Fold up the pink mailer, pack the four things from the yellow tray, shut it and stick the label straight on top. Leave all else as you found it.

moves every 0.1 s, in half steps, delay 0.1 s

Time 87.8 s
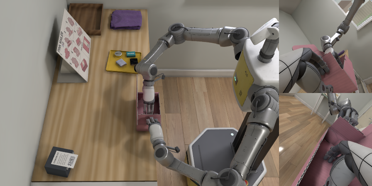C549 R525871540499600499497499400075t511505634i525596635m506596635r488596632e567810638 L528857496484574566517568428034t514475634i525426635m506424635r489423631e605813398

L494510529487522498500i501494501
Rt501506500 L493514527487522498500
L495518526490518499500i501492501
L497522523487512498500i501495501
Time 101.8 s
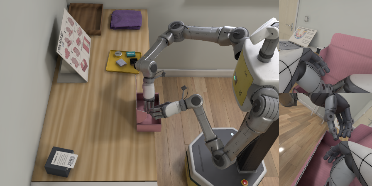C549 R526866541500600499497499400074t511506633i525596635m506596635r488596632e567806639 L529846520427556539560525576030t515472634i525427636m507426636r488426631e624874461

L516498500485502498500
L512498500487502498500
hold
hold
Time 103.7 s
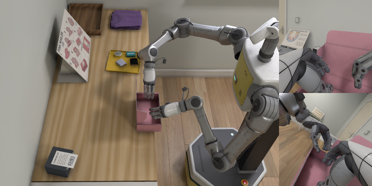C549 R525846549501595468492468406047t513519634i525582635m506583635r488583632e579811654 L530848519436566539571531563030t515472634i525427636m507426636r488426631e620871454

R498456550466514490500t500499500i500498500m500498500 L496506500481526488500e464472456
R493460546467512488500t499500500i500499500m500499500 L495508499478526487500
R487464541468510482500t500510498i500493499m500495499 L493506500478526487500
R481470530472508477500t500499500i500501500m500499500 L493506500479526489500
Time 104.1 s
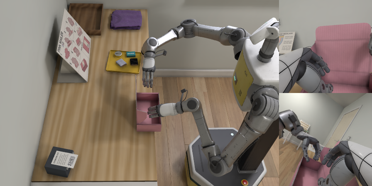C549 R524836558503583445480446418039t514524634i525578635m506580635r488580632e590819661 L529851520451578539585533542030t515472634i525427636m507426636r488426631e613865445

R477476523474508473500 L496508500479526489500
R475480517477506470500m500501501 L496506500481526488500
R473484514479504469500t499497501 L494506501481528488500
R471486510481502469500 L494506501481528488500e460454468
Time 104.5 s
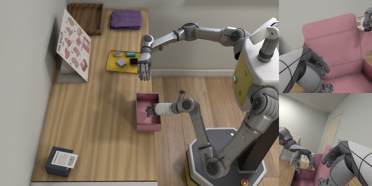C549 R520830564514569429464437431039t514524633i525578635m506579635r488580632e592824660 L528853520465587534594529519030t515472634i525427636m507426636r488426631e606858438

R470488509481502469500 L496508500479526489500
R472490508483504468500 L496508500479526489500
R472490508482504467500 L495508503478526487500
R472490508482502467500 L496506505480526486500
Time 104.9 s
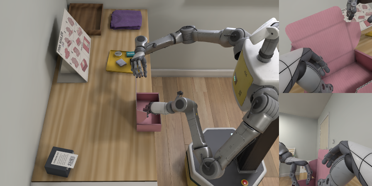C549 R513827566528553420447439441040t514523634i525579635m506579635r488580632e588826655 L527856520480595525597522495030t515472634i525427636m507426636r488426631e598849433

R472492508483502468500 L495506503481526488500
R474494507483502468500 L495508503481526488500
R475494506482502471500 L495510503479526489500
R488494503490502483500 L495516503479526489500
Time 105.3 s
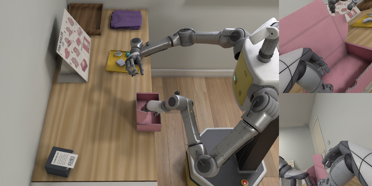C549 R507825568538533413432446450040t514523634i525579635m506579635r488580632e585828650 L526858521493599513596511474030t515472634i525427636m507426636r488426631e590840431

R497496499 L495524503481526488500
R502498499500500500500 L499544503488518491500
R503498498500500500500 L501562502493510497500
R503498498 L502554499e511516503
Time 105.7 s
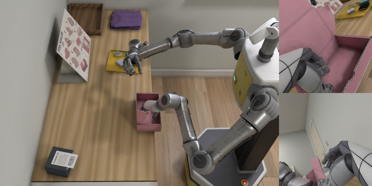C549 R505824568539525412427450453040t514523634i525579635m506579635r488580632e584828649 L525864521502600500590498456030t515472634i525427636m507426636r488426631e585835432

L502530499
L502512499
Li500498500
Lm500499500
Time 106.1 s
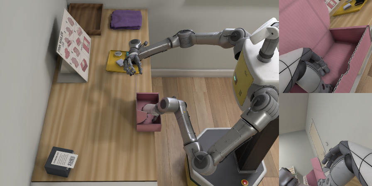C549 R505824568539526412427450453040t514523634i525579635m506579635r488580632e584828649 L525871522501600499589499455029t515472634i525428635m507427635r488426631e586837432

hold
R500498493 Li500497501
R497498464500500496500 Lm499498501
R494498436499502491500
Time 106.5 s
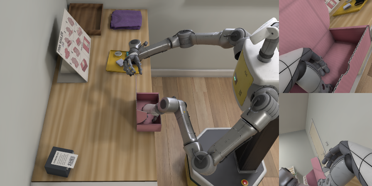C549 R505824567539525412427450453040t514523634i525579635m506579635r488580632e584829649 L525871522501600499589498455029t515472634i525428635m507427635r488426631e586837432

R497498422501502495500e482514462
R500496427502502503500 Li500496501
R501496452500500519500
R503496482500500531500 Lm501498501
